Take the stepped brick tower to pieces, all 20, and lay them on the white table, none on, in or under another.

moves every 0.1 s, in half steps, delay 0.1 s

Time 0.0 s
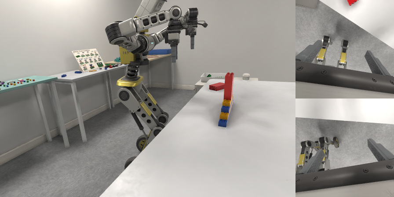C518 R536530485500600500479500402110e466492477 L578521570500600500479500402110e572476642

hold
B500500498
B500500492
B500500483
B500500474
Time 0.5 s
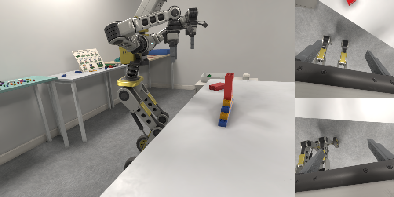C518 R534530484500600500478500403110e465492477 L577521569500600500477500403110e573476641

R499500499 B500500467
L499500499 B500500459
B500500452
B500500445
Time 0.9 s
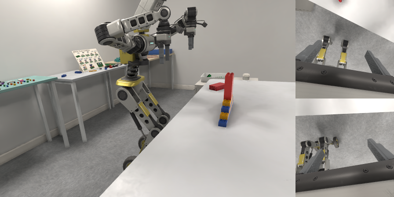C518 R521530480500600500467500406110e453492480 L573521559500600500467500406110e576476632

R497500500 B500500439
B500500433
B500500428
L499500499 B500500424
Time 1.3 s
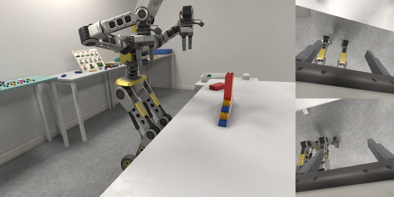C518 R496530475500600500450500413110e431492487 L562521543500600500450500413110e579476615

B500500421
B500500419
B500500417
B500500416
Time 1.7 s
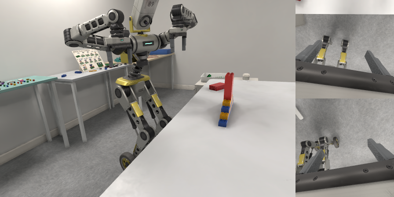C518 R465530475500600500431500428110e405492503 L545521526500600500431500428110e578476592

B500500417
B500500418
B500500420
B500500422
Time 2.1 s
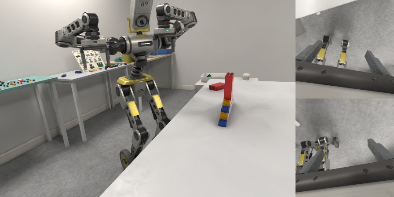C518 R433530484500600500415500447110e382492525 L524521513500600500415500447110e572476569

B500500425
B500500430
B500500435
L501500499 B500500441
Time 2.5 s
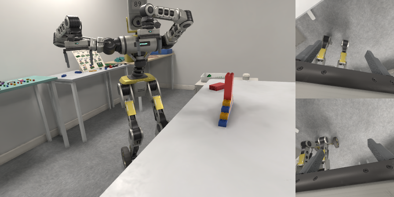C518 R408530498500600500406500467110e366492550 L502521506500600500406500467110e562476550

B500500448
B500500455
R501500499 L501500501 B500500462
B500500469
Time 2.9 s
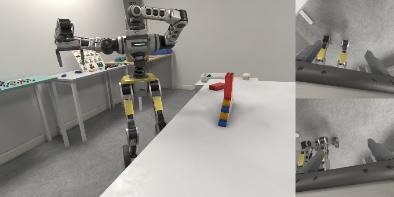C518 R393530510500600500402500481110e359492569 L487521504500600500402500482110e552476538

B500500477
L501500499 B500500486
R501500499
L503500500 B505500500
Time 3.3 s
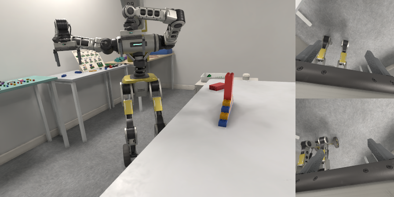C518 R387530515500600500401500487110e357493578 L481521504500600500401500487110e547476533

B514500501
B524500500
B534500500
B543500500
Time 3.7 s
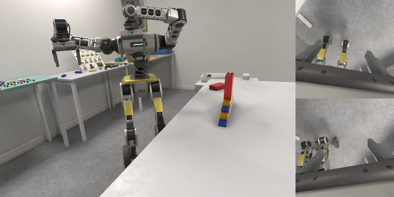C518 R388530508500600500401500487110e358493573 L483521497500600500401500487110e548476528

B550500500
B556500500
B562500501
B566500501
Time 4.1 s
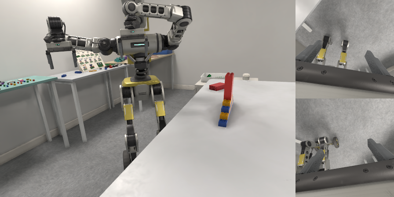C518 R391530486500600500401500487110e360493552 L486521475500600500401500487110e551476507

B568500501
B569500501
B569500501
B567500500
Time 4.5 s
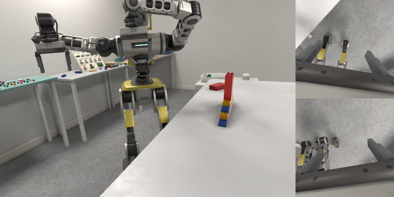C518 R396530456500600500401500487110e364493523 L490521446500600500401500487110e555476478

B564500500
B559500501
B553500501
B546500501
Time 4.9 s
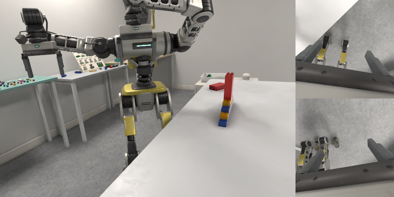C518 R399530429500600500401500486110e368493495 L494521419500600500401500487110e559476451

B538500500
B529500500
B519500500
B509500500
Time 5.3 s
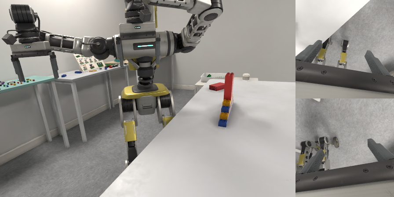C518 R402530414500600500401500486110e370493478 L496521404500600500401500487110e561476434

B502500503
B499500511
B500500521
R501500499 B500500531
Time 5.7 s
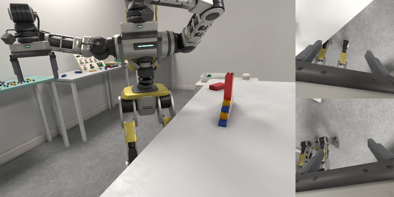C518 R404530411500600500401500484110e371493474 L498521403500600500401500485110e562476433

B501500541
R503500500 L503500500 B501500550
B500500557
B500500563
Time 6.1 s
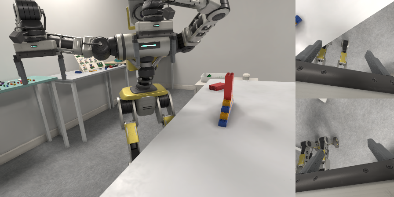C518 R417530400500600500404500472110e375493459 L512521404500600500404500472110e570476441

R500498500 B500500569
B500500575
R501500499 B500500579
B500500581
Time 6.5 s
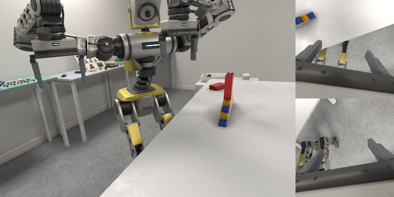C518 R441530385500600500412500452110e387493436 L532521409500600500412500452110e582476457

B500500581
B500500581
B500500580
B500500577
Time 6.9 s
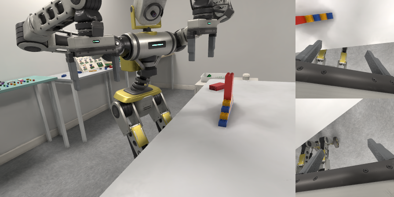C518 R471530375500600500427500432110e407493411 L554521421500600500426500432110e590476479

B500500573
B500500567
B500500561
B500500554
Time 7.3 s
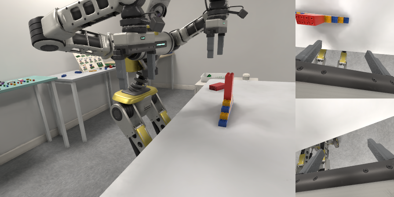C518 R499530373500600500443500418110e429493394 L570521435500600500442500418110e593476500

B500500546
B500500537
R499500499 L499500499 B500500528
B500500518
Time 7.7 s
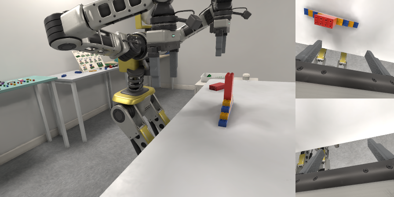C518 R516530374500600500454500411110e445493385 L579521445500600500453500411110e593476514

R497500500 L499500499
hold
hold
hold
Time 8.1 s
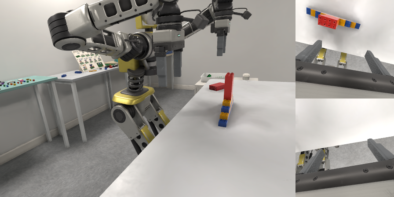C518 R518530375500600500455500410110e449493384 L580521447500600500455500411110e592476517

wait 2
L496500499497500503500
L488502495496500507500
L480502490492500515500
L471500485488498519500e506506508
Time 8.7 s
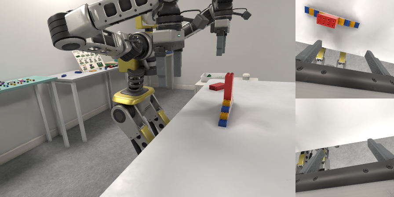C518 R518530375500600500455500410110e449493384 L579522446498600498455498411110e593477517

L464498484486496525500e508504512
L453494480482496532500e512508513
L448486475480494538500e515516516
L443476474477492544500e517520517
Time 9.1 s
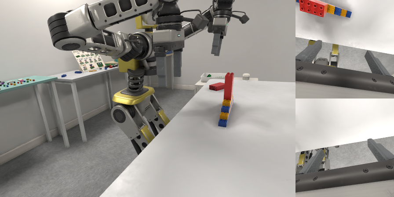C518 R518530375500600500455500410110e449493384 L571521442480597488459480411110e595479519

L440464471475488550500e517518523
L442452469475484555500e518522524
L446436471475482561500e520526526
L454420470474478565500e520530529
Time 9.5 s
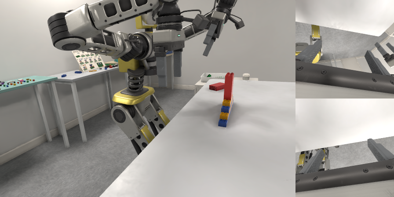C518 R518530375500600500456500410110e449493384 L558514436450580468479453414110e598483524

L468406469474472571500e520530531
L488396471476468575500e519530533
L510390474481466579500e519536536
L534388480484462582500e518538537
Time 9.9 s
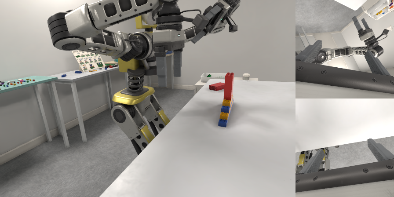C518 R518530375500600500455500410110e449493384 L551494429427539444524438425110e602488530

L563392484489458584500e516540539
L589402488495456587500e514538542
L611422492498456589500e511536542
L630448501504454589500
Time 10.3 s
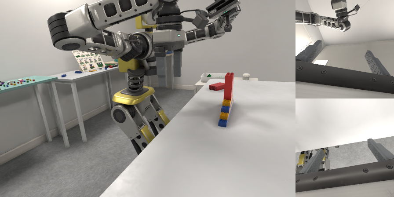C518 R518530375500600500456500410110e449493384 L564471426440490421576465446110e605496538

L644478507511454590500
L648508517517454590500
L645540524522456587500e503536545
L634570533526458585500e501536544
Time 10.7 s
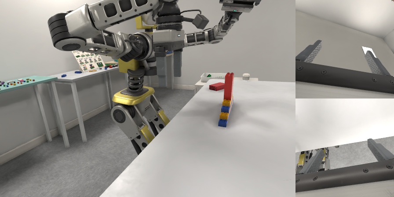C518 R518530375500600500456500410110e449493384 L593466428485470406593527477110e607504548

L616600541533460583500e497532548
L597616551537462581500e496526544
L577622558539466583500e494518540
L563622561539466588500e495502533
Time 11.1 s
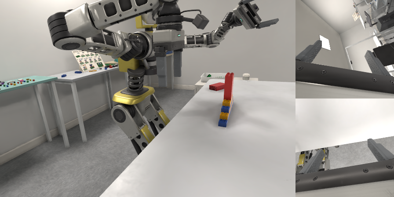C518 R518530375500600500456500410110e449492384 L618485437526496403561578513110e606511558

L551612564538462590500e497486524
L535604569539460586500e498482517
L520596574539462580500e499480513
Re500500500 L503586581538464574500e497478513
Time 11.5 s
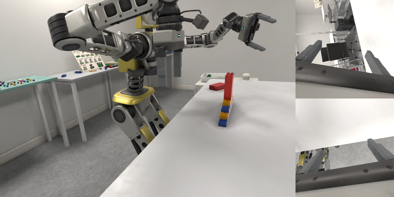C518 R518530375500600500456500410110e449493384 L629510451537544418494589545110e605510564

L488574583537466567500e497484513
L476558581535468560500e496482510
L469544577534472555500
L466534571534476549500
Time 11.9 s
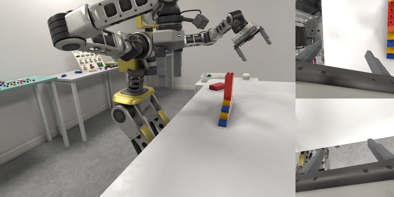C518 R518530375500600500456500410110e449493384 L627526468524578442441559556110e604506567

L466524566529478542500
L465514560526482537500
L468508554524486530500
L474504544521488524500e498488506
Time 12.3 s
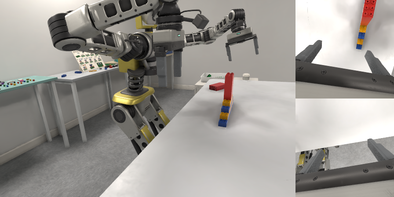C518 R518530375500600500455500410110e449493384 L620531483503593463418523553110e604504569

L478502534517490520500e499488501
L482498527512494516500e499490501
L488498519509496511500e500498500
L495500509e500500500
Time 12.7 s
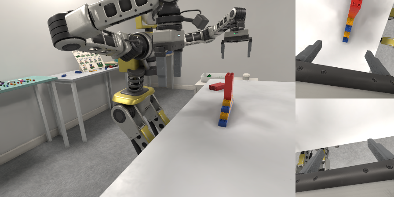C518 R518530375500600500455500410110e449493384 L614532491490596475413503548110e603502570

L497502503501500501500
L500500500
hold
hold
hold
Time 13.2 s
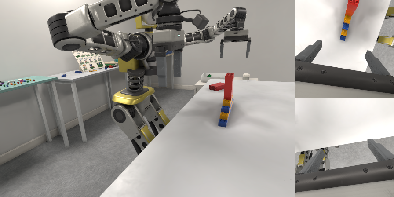C518 R518530375500600500456500410110e449493384 L614531492488597477412500548110e603502570

R503500503501500499500
R509502508504500496500
R519506514508502491500e501504499
R530508521513504485500e501506499
R537506530517504481500e500512497
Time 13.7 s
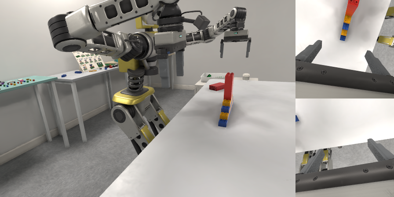C518 R521531377504600504455506411110e449494383 L614531492488597477412500548110e603502570

R546502538521506476500e501518496
R555500546527508473500e505520494
R564494554532508470500e509522492
R572484561538510467500
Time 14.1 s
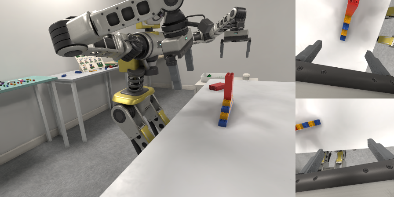C518 R531531386523595521454530416110e449497383 L614531492488597477412500548110e603502570

R575474566543514466500
R576460571549516466500
R579446573557518465500
R579432570565520466500
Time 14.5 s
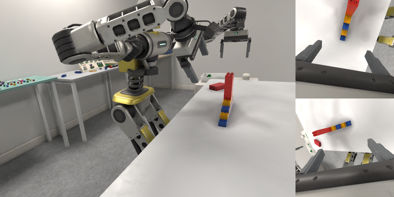C518 R547524401547575546457565438110e452502381 L614531492488597477412500548110e603502570

R577418563569520470500
R574406555576522474500e528536487
R569396545582522480500e526528489
R566392532588522485500e529522488
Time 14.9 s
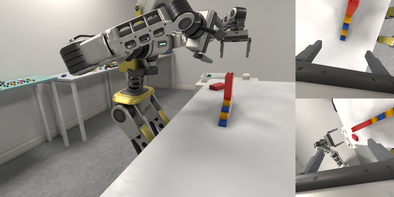C518 R563506414567533566467594488110e457510379 L614531492488597477412500548110e603502570

R562394518592520490500e536526489
R561400501595520499500e536526489
R560412489597518506500e543522490
R561430479597516514500e548520492
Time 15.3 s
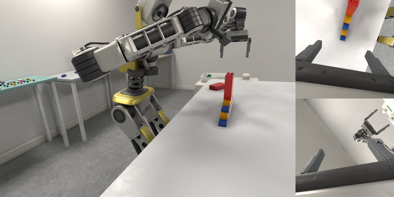C518 R576485417578486561473580554110e464515376 L614531492488597477412500548110e603502570

R565454472598514523500e549518493
R566478471597512530500e551512494
R569502473596510537500e555510495
R571526477593510543500e555504495
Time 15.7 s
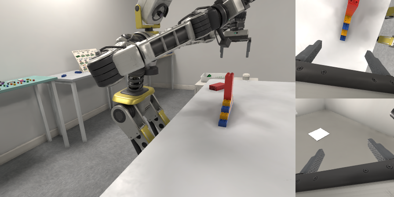C518 R590476412588467535471520594110e475518375 L614531492488597477412500548110e603502570

R571554483594510554500e558498498
R564572488593512558500e552494498
R553590494589514563500e552492501
R541602499588516567500e551486503
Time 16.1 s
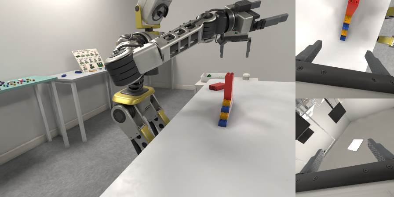C518 R604489408599490511485447584110e486518375 L614531492488597477412500548110e603502570

R524606506585518567500e547480504
R506604511579522568500e540480503
R491598516573526568500e539476505
R477588520566528567500e537474506
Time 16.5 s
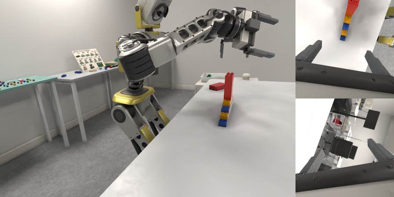C518 R608511410593536504532413537110e496515375 L614532492488597477412500548110e603502570

R466574523559530566500e533476505
R456564525552528562500e532476507
R451552528543528560500e526476504
R445538529536526556500e524480506
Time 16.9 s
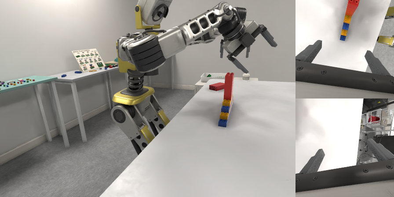C518 R600526415568573509573433491110e503510376 L614532492488597477412500548110e603503570

R445526529531524552500e522480506 Le499492501
R448520526526522549500e520478507
R450512523520520544500
R453504520515516537500
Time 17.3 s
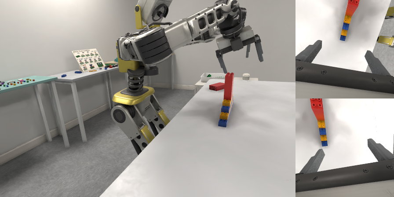C518 R589532421538591517588469465110e507506378 L614531492488597477412500548110e603502571

R457502518512514532500
R464500513509512529500
R471498512506508524500e507484504
R479496508504506517500
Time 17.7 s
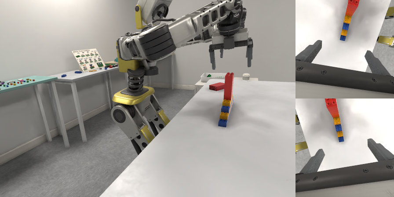C518 R580532424518596522589493454110e510504379 L614531492488597477412500548110e603501571

R486498504502504510500
R493500502
R497500500500500503500
hold
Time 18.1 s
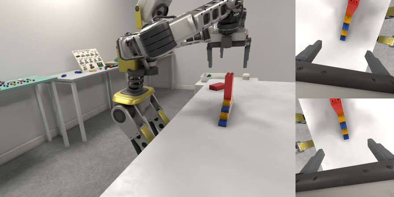C518 R577531425513597522588499452110e511502379 L614531492488597477412500548110e603501571

hold
R514506523501500499460 L491514484489500506460
R527512548501500499460 L481530467477500514460
R538518569500500500460 L475546456471500517465
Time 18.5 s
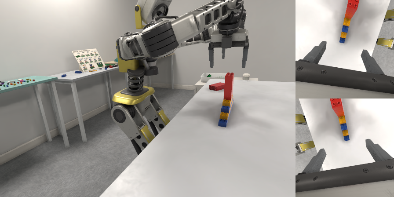C518 R579532428513596523588500452086e512502380 L612533489485595472412500548074e603503571

R545520582500500500483 L471552448470500516500
R546522587 L467554444470502516500
R546522587500502500500e565494547 L468552445471502517500
R541526574 L472548451471500517500
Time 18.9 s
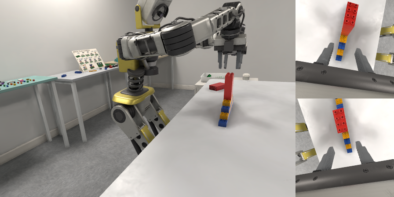C518 R588537446512597523588500452054e526503388 L606544478474584453413500549054e603512573

R535528560 L476540457471500514500
R522528538 L481526467471500514500
R511526521 L486516477473500516500
R505516507 L494508489484500509500
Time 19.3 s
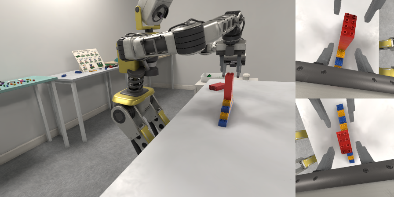C518 R594543457512597522587500451054e536503396 L602552470465569437413500549054e601523573

L498502496
hold
L500500500500500500500
R500504500 L499502499
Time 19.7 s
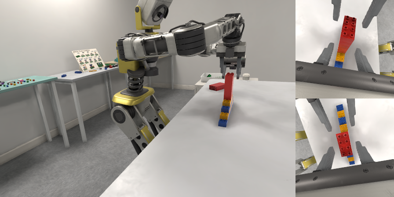C518 R595544457513597523587500451054e536504396 L601553469463565433413500549054e600526574

R500516500 L494512486
R499530499500502500500 L486524474e503506481
R500528497 L484526470e504506477
R500518500 L486522474
